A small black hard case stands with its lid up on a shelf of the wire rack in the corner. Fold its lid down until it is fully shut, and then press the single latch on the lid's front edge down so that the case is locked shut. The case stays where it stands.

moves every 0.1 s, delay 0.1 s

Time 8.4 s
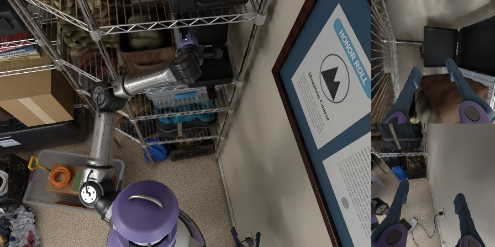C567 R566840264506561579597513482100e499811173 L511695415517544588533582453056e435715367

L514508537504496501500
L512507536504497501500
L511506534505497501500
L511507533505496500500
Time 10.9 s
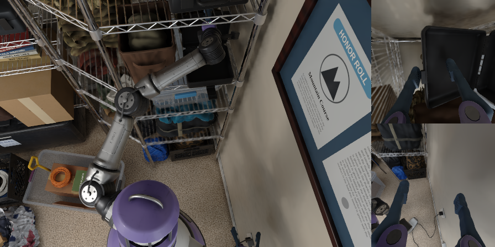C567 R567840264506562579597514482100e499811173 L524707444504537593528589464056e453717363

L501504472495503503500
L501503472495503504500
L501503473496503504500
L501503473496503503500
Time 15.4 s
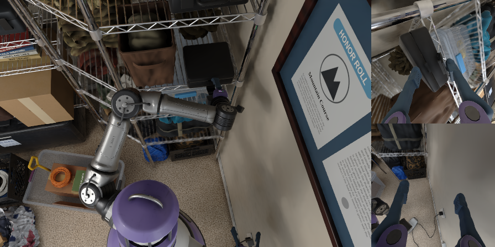C567 R566840264506562579597513482100e499811173 L528743393491558581492581442056e453705356

L499491509483498503500
L500494509484498504500
L500496509484498504500
L500497509484498503500
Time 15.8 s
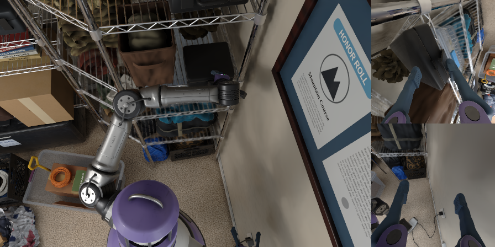C567 R566840264506562579597513482100e499811173 L528739397486576563492562422056e456707356

L499498509483498502500
L499499509483499501500
L499499509485499500500
L499500507487499499500
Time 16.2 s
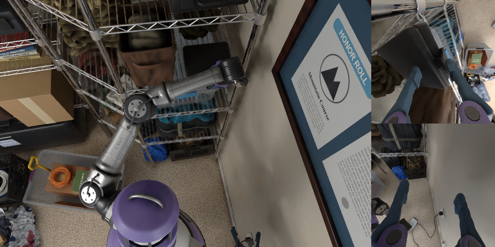C567 R566840264506562579597513482100e499811173 L527738401482590540492539408056e465710353

L499504504492500498500
L499509501
L499511500
L500511500
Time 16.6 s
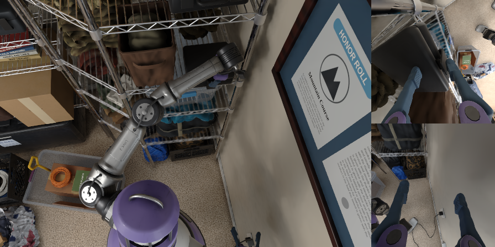C567 R566840264506562579597513482100e499811173 L527740403484595528493527404056e469713352

L500511501
L500511501
hold
hold
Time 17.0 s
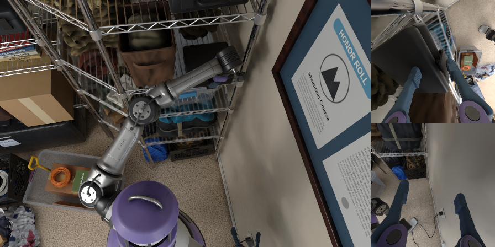C567 R566840264506561579597513482100e499811173 L527740403485594531493530405057e467713354

L500512502496500502475
L500513503
L500513504
L499514504
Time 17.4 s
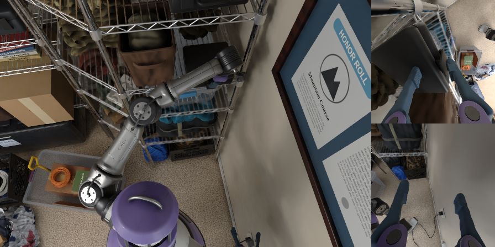C567 R566840264506561579597513482100e499811173 L527740403485594531493530405054e467713353

L499515503496500501500
L499516506
hold
hold
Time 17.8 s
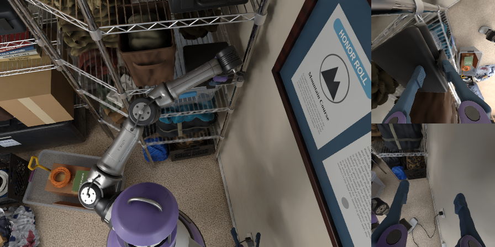C567 R566840263506561579597513482100e499811173 L527739403485594531494530405038e467713353

hold
L499507503499500503540
L499497499501501503540
L498485493504501503540
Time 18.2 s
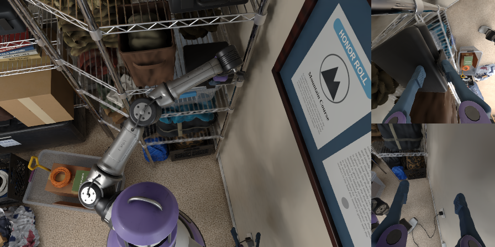C567 R566840264506561579597513482100e499811173 L527739403484594531494531405036e468713353

L496471485509500502540
L495467479513501501527
L494471480515501501500e479470492
L494476483516501500500e477466487
